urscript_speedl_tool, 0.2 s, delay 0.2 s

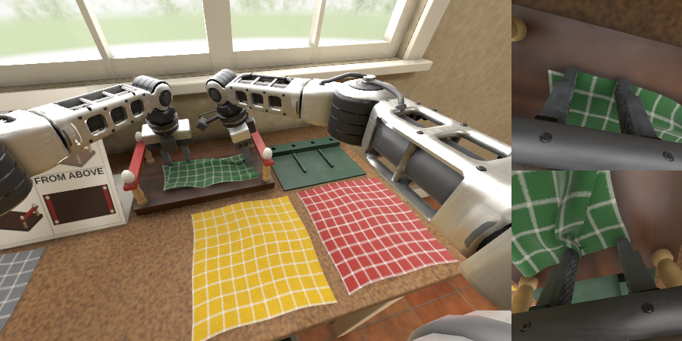R -27 366 472, 22 97 6, -26 0 96, 43. L -225 367 454, -5 98 17, 96 0 27, 41. Base. Head -18 42. Camera 409, 0 67 74, 100 0 0

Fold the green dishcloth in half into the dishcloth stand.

speedl(in_tool([-0.001, 0.016, 0.000, 0.01, -0.01, 0.00]), a=5) # right
rq_move(132) # right
speedl(in_tool([0.000, -0.016, 0.000, -0.01, 0.02, 0.00]), a=5) # left
rq_move(139) # left
set_base([0.000, 0.000, 0.00])
set_head([0.00, 0.00])
